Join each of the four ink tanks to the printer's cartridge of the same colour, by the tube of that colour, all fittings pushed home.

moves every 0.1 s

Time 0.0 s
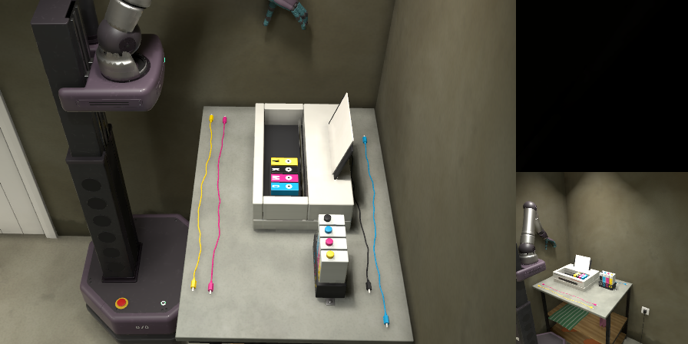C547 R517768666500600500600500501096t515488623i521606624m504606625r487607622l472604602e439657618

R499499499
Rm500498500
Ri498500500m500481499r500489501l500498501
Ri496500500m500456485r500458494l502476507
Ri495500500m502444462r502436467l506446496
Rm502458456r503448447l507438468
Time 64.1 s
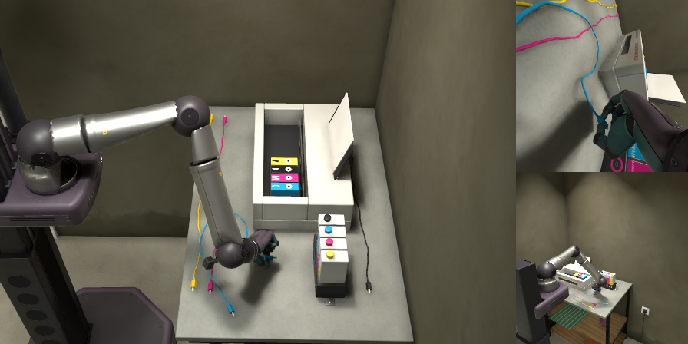C547 R505852498554584499502500600002t518534606i519557608m506545562r490543555l478542550e455741523

R500499501t500510495i502490495
R499499500500499500500
Rm500500501l500500501
hold
Rr500500501
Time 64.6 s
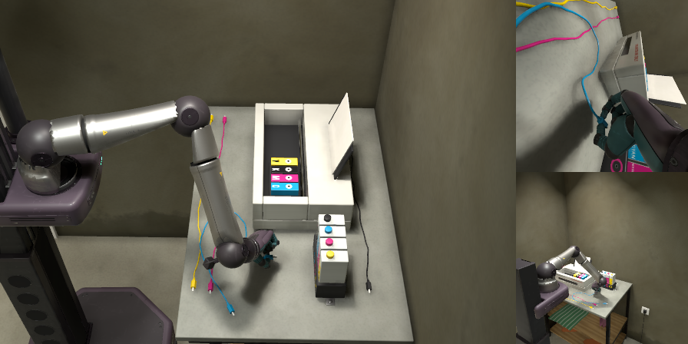C547 R505852498554584499501500600002t518534607i520557608m506546562r489544555l478543550e455741523

R500499500
R505499500
R512499500500501499500
R525499499500501498500
R536499499500501497500
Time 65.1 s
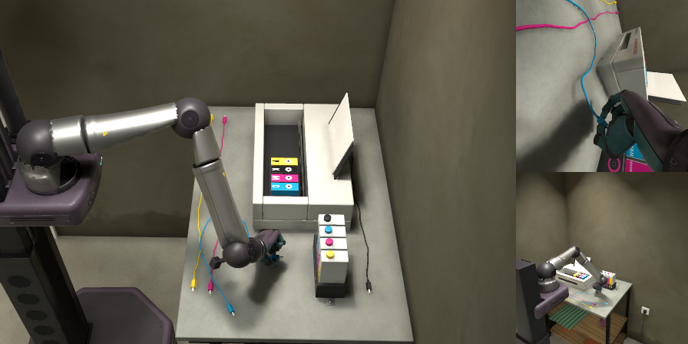C547 R511852498555584499502500600002t518534607i520557608m506546562r490543556l478543551e455742522

R542498500500501497500
R542499500500501497500t502512494i501489494l501499500
R535500500t502514492i501487492
R528500500t502516491i501485491
R517500499t502518489i501484489
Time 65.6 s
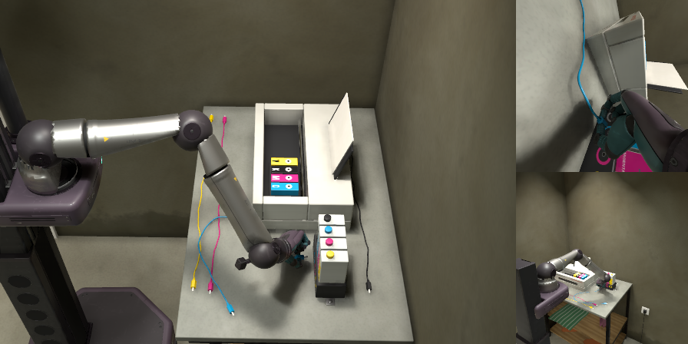C547 R527852498557582499502500600002t518534606i521557608m506546562r490543556l478542551e456747517

R510499499t502514492i500487492r500500499
Rt501510494i500491494
R501500500500500499500i501491495
hold
hold
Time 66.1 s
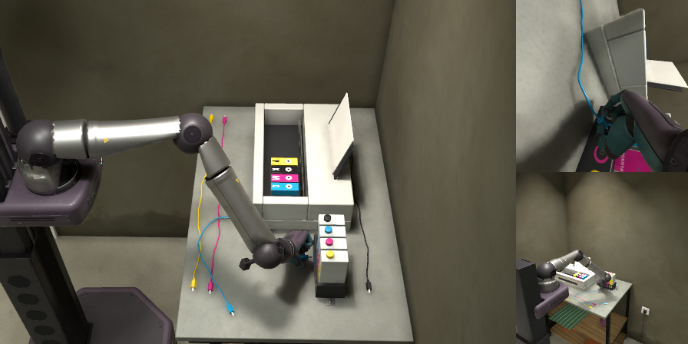C547 R530852498557582498502500600002t518534606i520557608m506546562r490543555l478542551e456748516

hold
R499499498
R500499497
R501499497
R502499498
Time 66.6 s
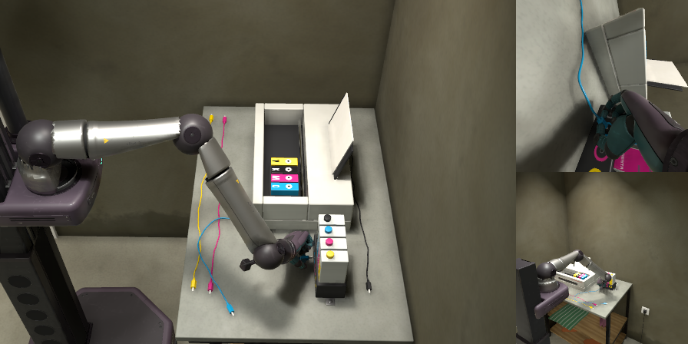C547 R530852498558582499502500600002t518534606i520557608m506546562r490543555l478542551e456749516

hold
R501499500
R501499500
R501498499
hold
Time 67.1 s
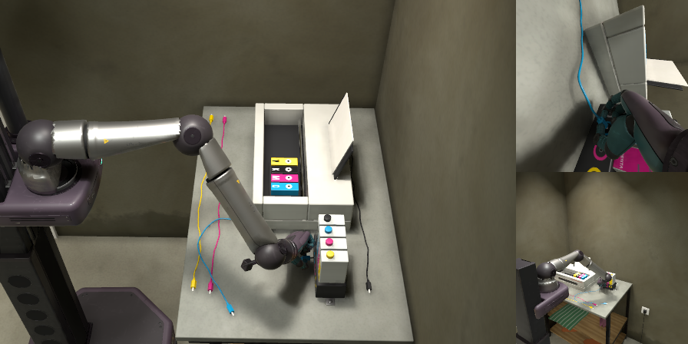C547 R531852498557582498502500600002t518534606i520557608m506546562r490543555l478542551e456749515

R500499498
R500500499
R500500500
R500499501
hold
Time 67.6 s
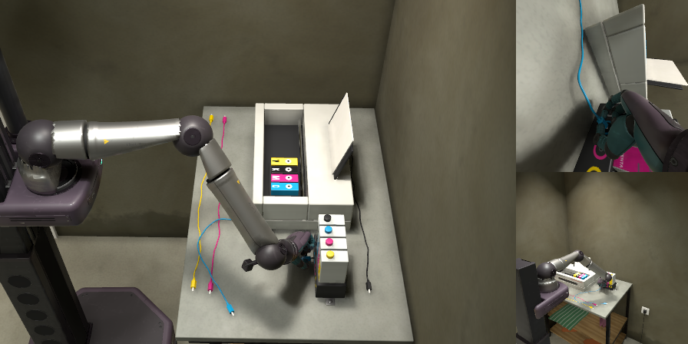C547 R532852498558582498502500600002t518534606i520557608m506546562r490543555l478542551e456749515

hold
hold
R499500500
R499501500
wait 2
R500499500
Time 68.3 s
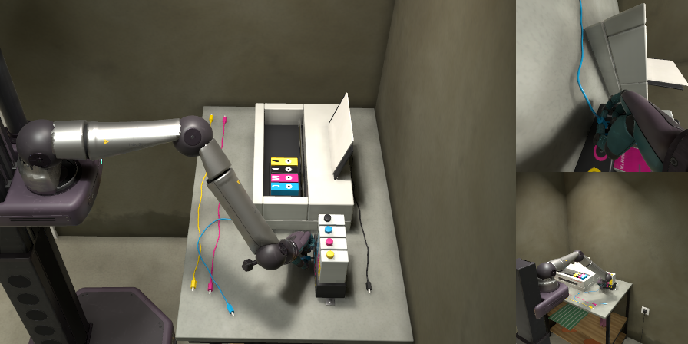C547 R532853498558582498502500600002t518534606i520557608m506546562r490543555l478542551e456750515

R500498500
R501499499t502511495
hold
hold
R501499499t502512494i501489494
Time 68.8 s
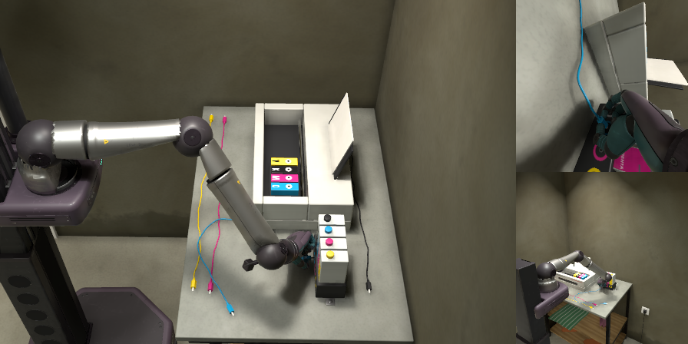C547 R532852498558582499502500600002t519534606i520557608m506546562r490543555l478542551e456750515

Rt502514493i502487493
Rt502516491i502485491
Rt502518490i504484490
Rt502520488i504482488
Rt502521486i505480486
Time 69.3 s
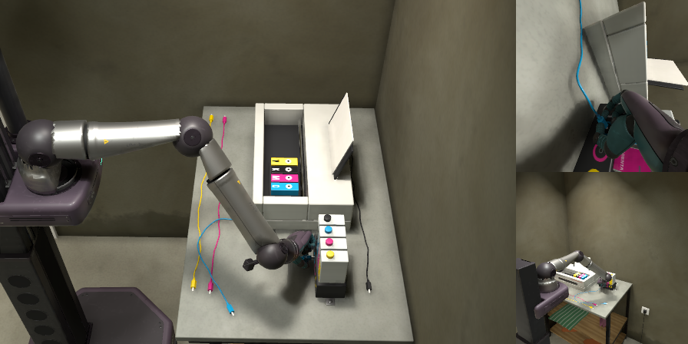C547 R532853498557582499502500600002t519535606i518558608m506546562r490543555l478542551e456750515

hold
R500498498
hold
R501497497
R502496496
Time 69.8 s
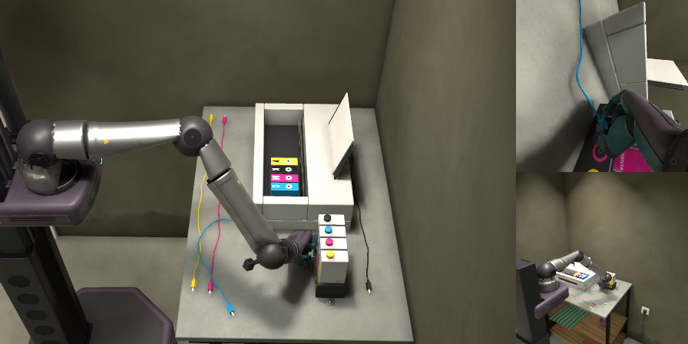C547 R532852498557582499502500600001t520535606i518558608m506546562r490543555l478542551e456750515

hold
R503496496
hold
hold
hold
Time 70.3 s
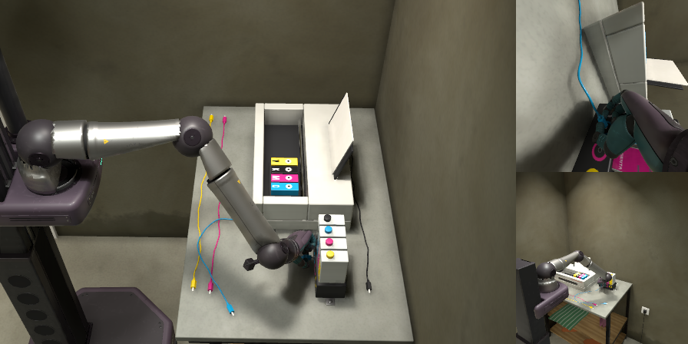C547 R533852498557582499502500600001t520536606i518558608m506546562r490543555l478542551e456750515

hold
hold
hold
Rt500520487i505479485
hold
R499498498
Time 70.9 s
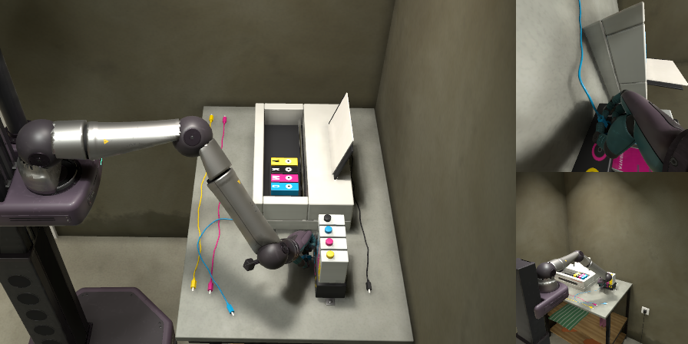C547 R533852498557582499502500600001t520536606i518558608m506546562r490543555l478542551e456750515

R497499498
R495500499
R494500499
Rt500519488i504480486
Rt500515491i504484489l500501500
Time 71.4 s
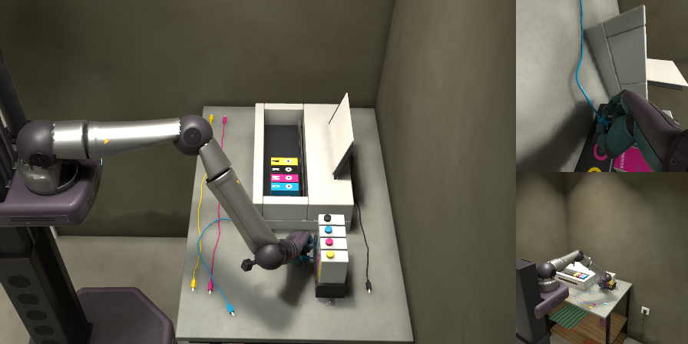C547 R531852498558582498503500600001t519536606i518557608m506546562r490543555l478542551e456749515

Rt499510494i503487492m500500499r500501499l500501499
R499499500t499508496i502489494
hold
R500499500500499501500i502490494m500500501r500500501l500500501
R500499499500496503500
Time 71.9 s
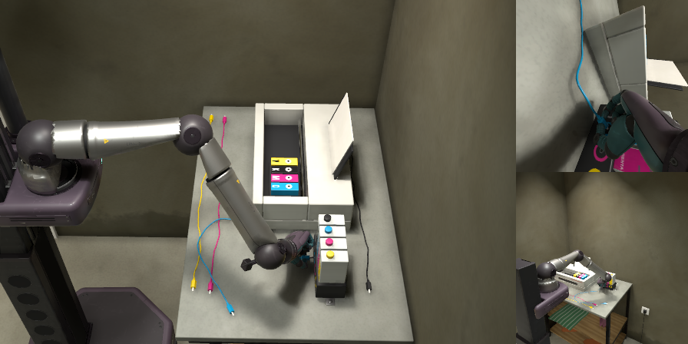C547 R531852498557582499502500600002t518534606i518557608m506546562r490544555l478543550e456749515

R500500499500495503500
R500500499500496503500
hold
hold
hold
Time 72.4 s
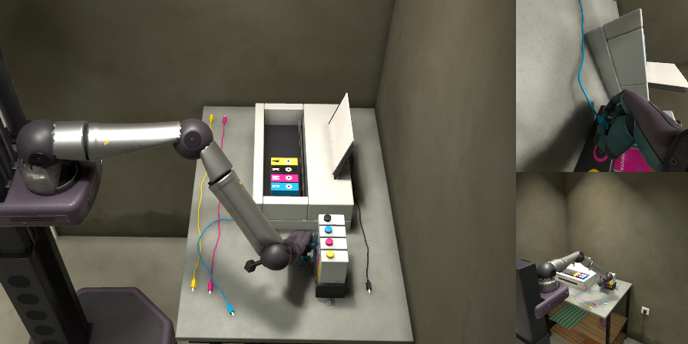C547 R531853498554584501497500600002t518534606i518557608m506546563r490544556l477543551e456751514

R500500499
hold
hold
R500499500
R501499500
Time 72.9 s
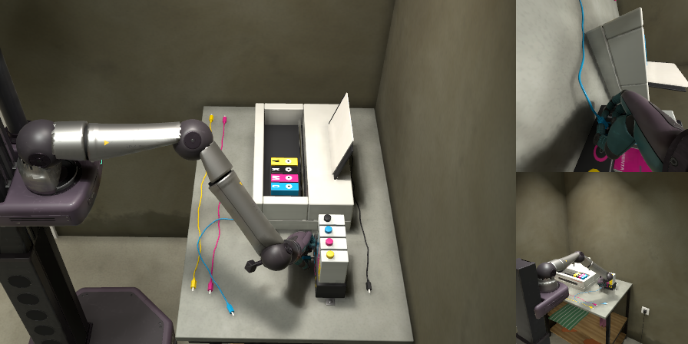C547 R532853498554584501497500600002t518534606i518557608m506546563r490544556l477543551e456751513

hold
R502499499
Rt500511494i502489493r500499500l501499500
Rt500513493i503487492
Rt500515492i503485490
Rt501517491i504483489
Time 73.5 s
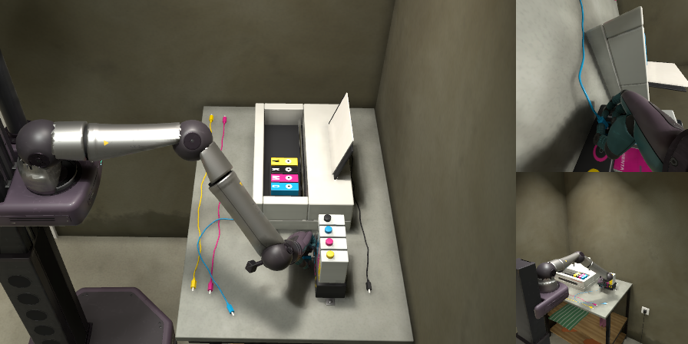C547 R532853498554584501497500600002t518534606i518557607m506546563r490543556l478542551e456752513

Rt501519489i504482487
Rt501521487i504480485
R501498499t501520489i504481487
R501498499501501498500t500515492i503485490r500501499
R501497499501501496500t500511495i502488493
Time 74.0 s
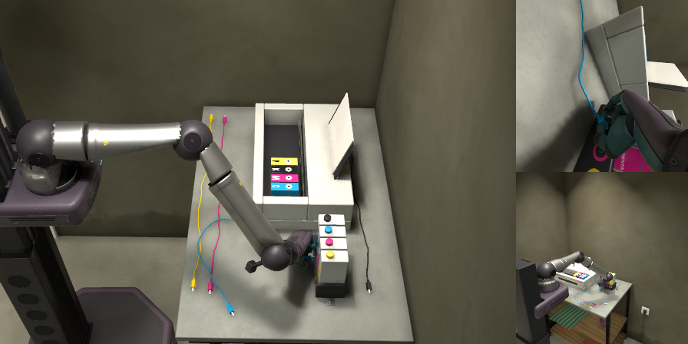C547 R532853498556583501498500600002t518535606i519557608m506546563r490543556l478542551e456751513

R501497500500501494500t500509496i502490494
R500497500500501493500t499507497i501492495
R500497501500502491500t499506497i500493496
R500496501500502489500t499505498i500494497
R500496501500502487500t499505498
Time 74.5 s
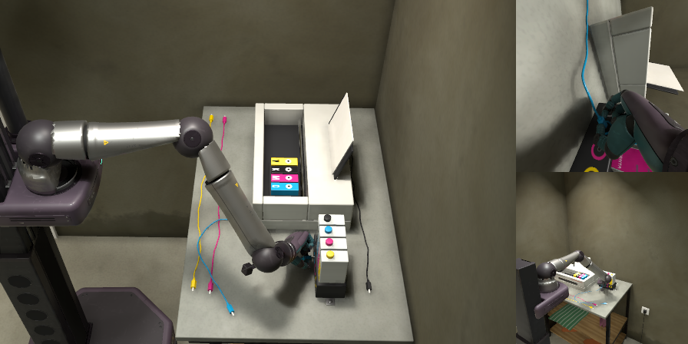C547 R533852498566575500500500600003t518534607i519557608m506546563r490544555l478542551e456750514

R501497500500502487500t499504498i500495497
R501497500500501491500
hold
R500498500500500498500m500499500r500500501
hold
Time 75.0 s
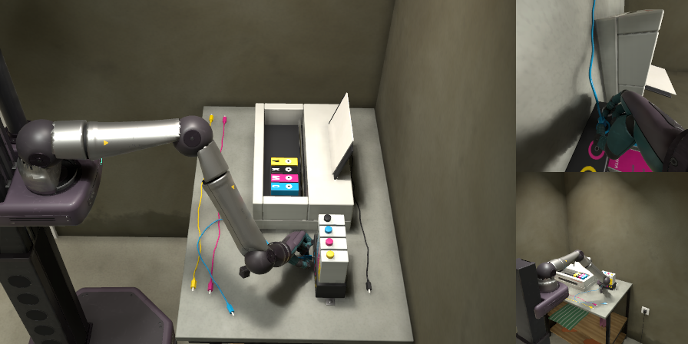C547 R533851498573568499502500600003t518534606i519558608m506545563r490544556l478542551e456749514

Rt500503499i501495498m500499501r500499501
Rt500506498i501493497m500500502l501500501
R501498499t501514493i503487492m500500503r500499502l501499502
R502498498t502522487i504480486m500500502
R503497498t502524484i505478483m500500499r499500500
R504496498t503525484l500501499
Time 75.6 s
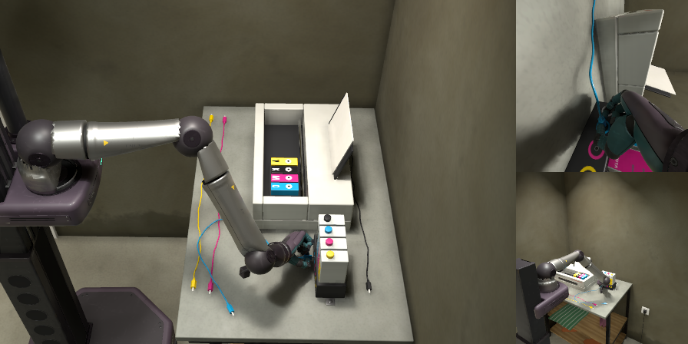C547 R533851498573568499501500600002t518534607i519558608m506545565r490542558l479541553e456749514

R505496497i505477483r500501498
R506497495m500500499
R505499495
R506500495
R506501497
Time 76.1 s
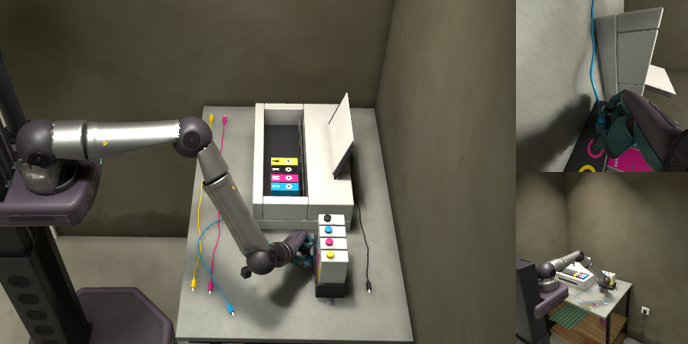C547 R534851498573568499501500600002t518535607i519558608m506545563r490543556l478542551e456750513

R507501498
R507499499
R508497500
R508496499
R508495498
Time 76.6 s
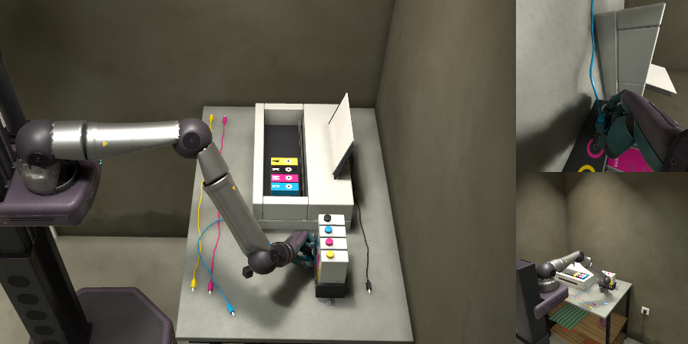C547 R535851498573568499501500600002t519535607i519558608m506545563r490543556l478542551e456750513

R505496496
R506496495
R506498494
R507499494
R507500496
R507500497
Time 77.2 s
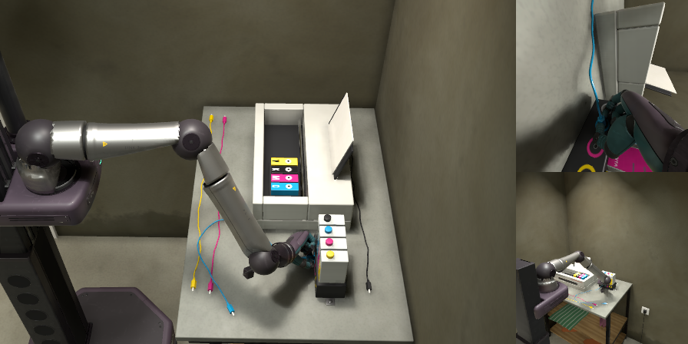C547 R535851498573568499501500600002t519535607i519558608m506545563r490543556l478542551e456751513

hold
R507498497
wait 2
R502499498t501519488i503482488
R498499499t500507497i501493497
R497499499t500499500i500501500
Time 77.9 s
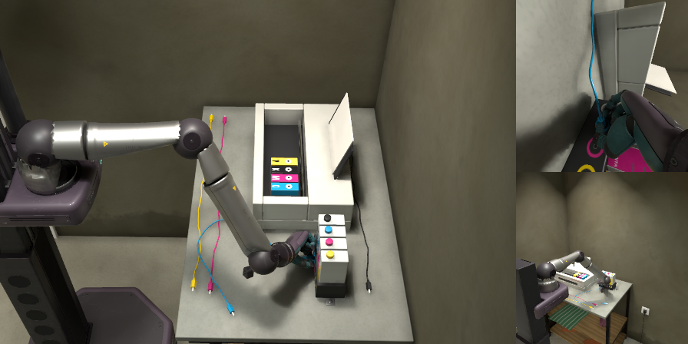C547 R535851498573568499501500600002t519535607i519558608m506545563r490543556l478542551e456750513

Rt500496501i500503500
Rt500494501i499505500
Rt499492501i499508500m500499505r500498504l500499501
Rt498495500i498507500m500498507r500499504l501498505
Rt498498499i499503500m500498508r500498506l500499504
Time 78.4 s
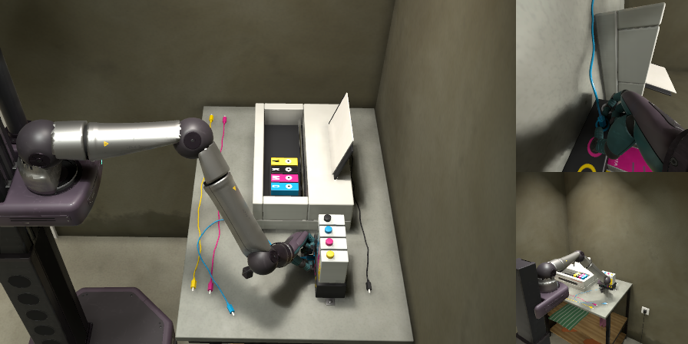C547 R535851498573568499502500600013t519527608i518566608m506543567r490542559l478540553e456750513

Rm500500506r500500504l500499503
Rm500501504l500500502
Rr500500502
Rl500500502
Rm500500501r500500502
Rr500499502l500500502
R498496500
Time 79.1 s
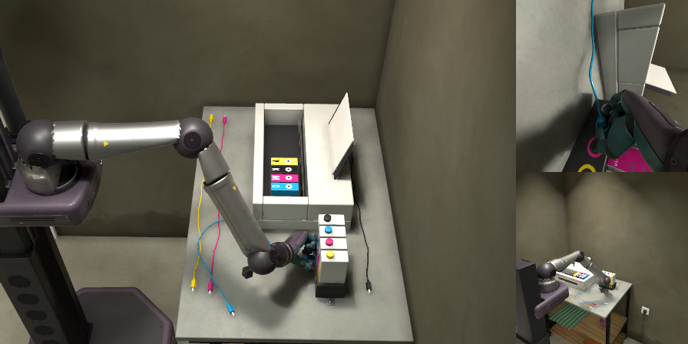C547 R535851498573568499502500600013t517527607i517567608m506543574r490541565l478540558e456750513

R496492500
R493484499501502501500l501499501
R489477498501505504500
R483469495502511508500
R478465492503517513500
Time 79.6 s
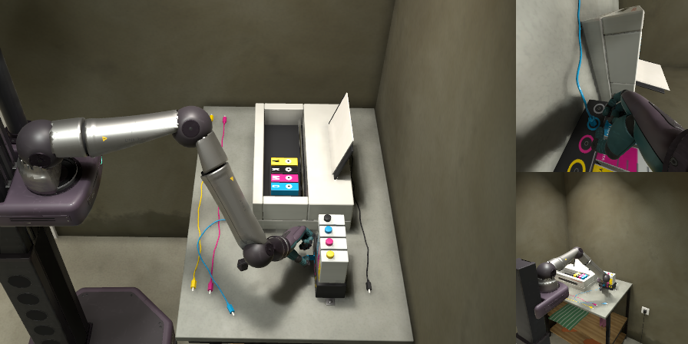C547 R531844497570571495508499600013t517527607i517567608m506543574r490540566l479539560e456741517

R474465489505523517500
R474468486506527520500
R478474484509530521500
R483480482511531521500e491472505
R490487482513531521500e495483498
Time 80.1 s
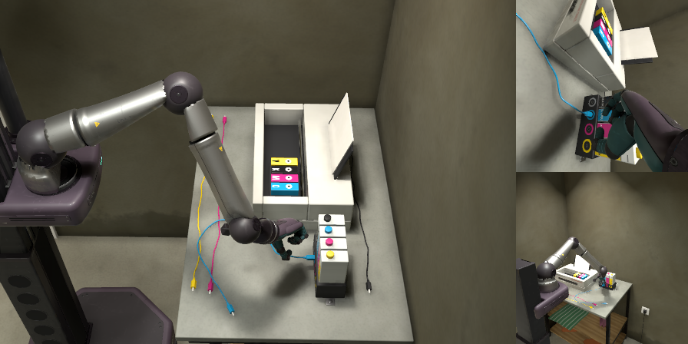C547 R520831490541589481548496588013t517527607i517567608m506543574r490540566l479539560e451722522

R494492481515531520500e498490493
R496494479516531518500
R496495479517531516500
R496496478519531514500
R496497479520531512500
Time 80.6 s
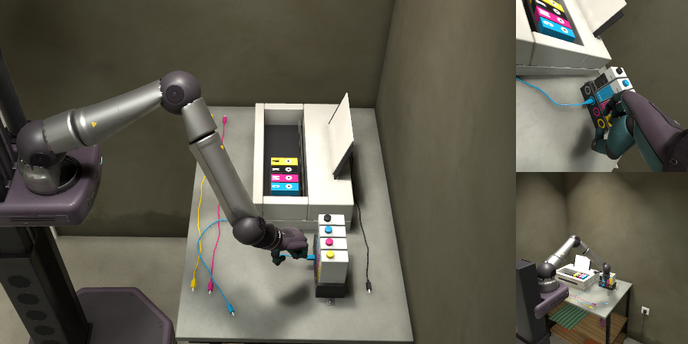C547 R517829482507600495584497554013t517527607i517567608m506543574r490540566l479539560e451718516

R494497478522531510500
R494497478522531508500
R494497479521529506500
R495498482519525505500
R496498487514518503500
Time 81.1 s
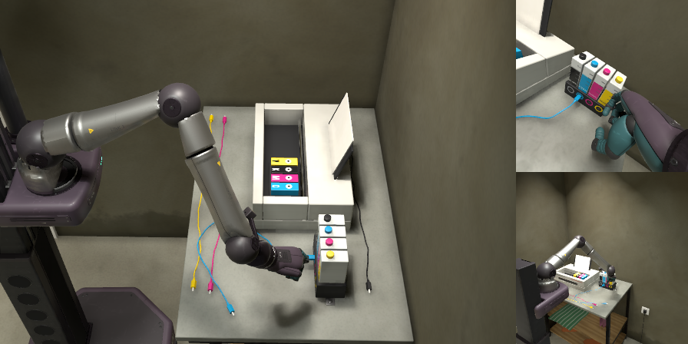C547 R515828475499597524599498513013t517527607i517567608m506543574r490540566l479539560e452718505

R497499492509511502500
R497499496504506501500
R498499498502503501500
hold
hold
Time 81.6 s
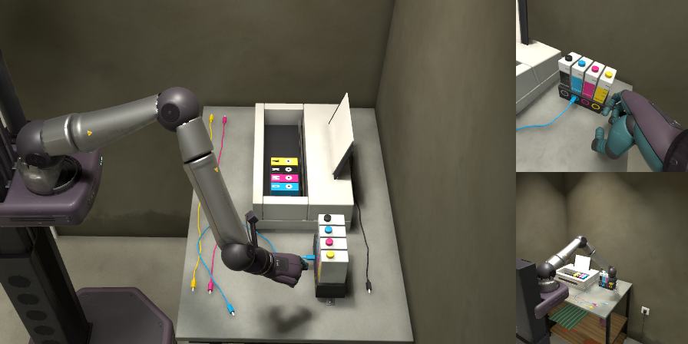C547 R514828472501594535600500498013t517527607i517567608m506543574r490540566l479539560e452718502

hold
R497500500500503500500t500499500i500501500
R495502501499507500500
R490504501499515500500
R486506501499523500500e497492519
